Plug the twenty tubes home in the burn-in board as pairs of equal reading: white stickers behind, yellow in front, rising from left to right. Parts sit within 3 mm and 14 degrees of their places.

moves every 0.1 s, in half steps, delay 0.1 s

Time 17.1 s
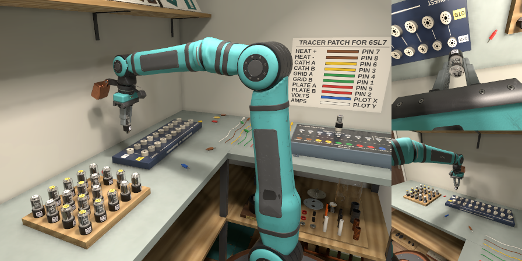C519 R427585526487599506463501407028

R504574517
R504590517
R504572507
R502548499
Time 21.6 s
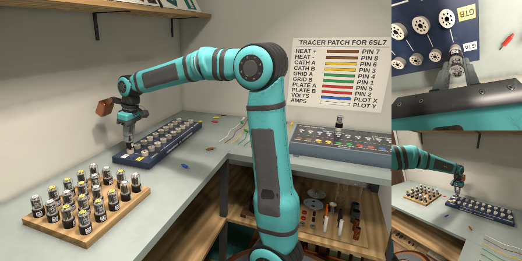C519 R427604529485599505463500407028

R497514497497500503500
R499514498497500503500
R499516498
hold
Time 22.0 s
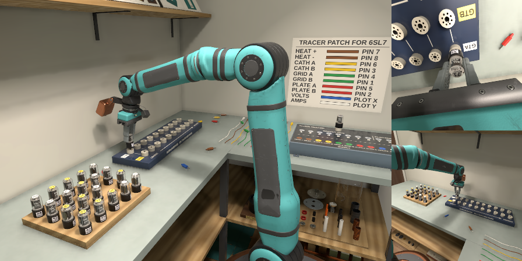C519 R427604529484599505463498407028

R499512498
R499508498
R500506497
R499504496
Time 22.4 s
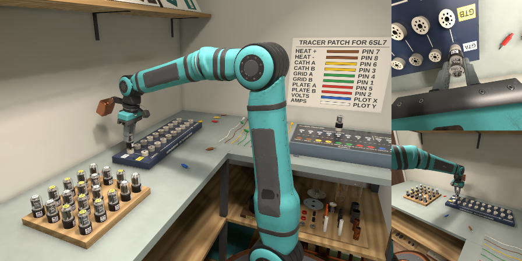C519 R427604530484599504463498407028

R499502496
hold
hold
hold
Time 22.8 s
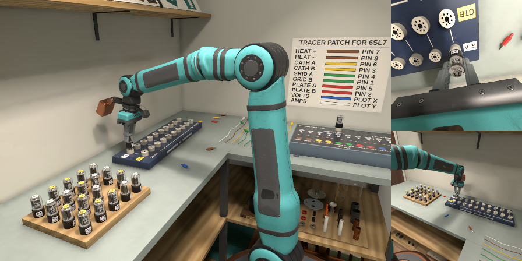C519 R427604529484599505463498407028

R499502498
R497502497
R499502496
R500502497
R502502496
R500502494
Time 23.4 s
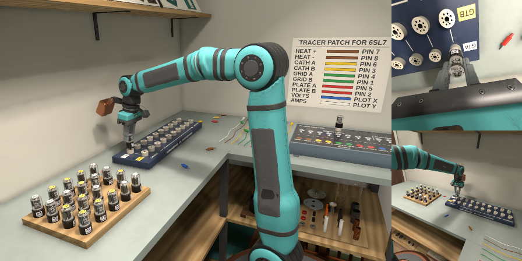C519 R427604529484599505463498407028

R501502492
hold
R501502492
R501502489
